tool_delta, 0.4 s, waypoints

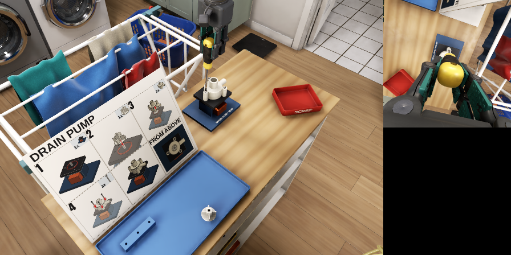R 61 526 724, -1 100 0, -73 -1 68, 31. Camera 817, 0 78 63, 100 0 0

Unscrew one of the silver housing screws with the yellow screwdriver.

R501512505500499408491
